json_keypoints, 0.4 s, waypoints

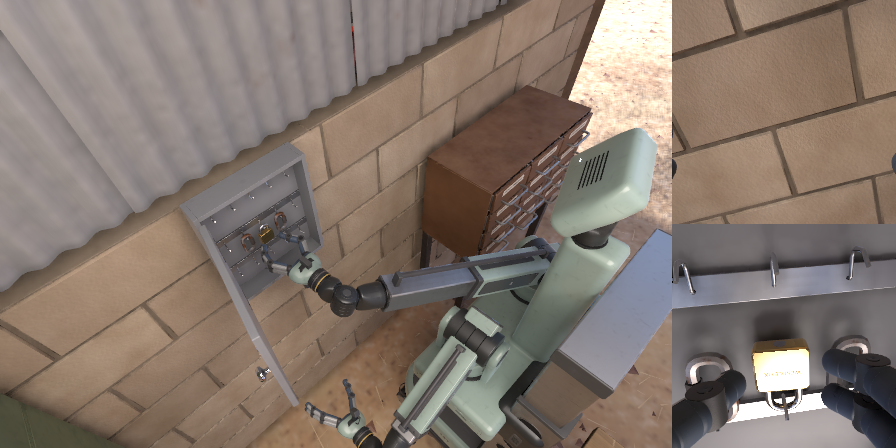R 516 447 1195, 98 13 16, -13 99 1, 45, tips 0 -32 145, 12 31 147, -12 30 146. L 276 539 715, 100 -1 -7, -3 -94 -33, 126, tips 0 75 145, 12 -74 147, -12 -74 147. Camera -136 675 1992, 55 -36 -75, -65 -75 -11
{"right": {"points": [398.4, 431.8, 1175.6, 520.1, 414.9, 1194.5, 511.5, 479.5, 1195.0], "thumb": [0.0, -31.7, 145.5], "index": [11.5, 30.8, 146.7], "middle": [-11.5, 30.3, 146.3]}, "left": {"points": [156.4, 540.3, 722.9, 273.7, 470.1, 690.6, 278.4, 608.0, 738.6], "thumb": [0.0, 75.2, 145.4], "index": [11.5, -74.1, 146.5], "middle": [-11.5, -74.1, 146.5]}}

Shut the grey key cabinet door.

{"right": {"points": [360.7, 414.8, 1169.7, 483.6, 411.1, 1188.6, 468.1, 474.5, 1189.1], "thumb": [0.0, -32.0, 145.5], "index": [11.5, 30.5, 146.7], "middle": [-11.5, 29.9, 146.3]}, "left": {"points": [156.3, 540.3, 722.9, 273.6, 470.1, 690.5, 278.4, 608.0, 738.7]}}
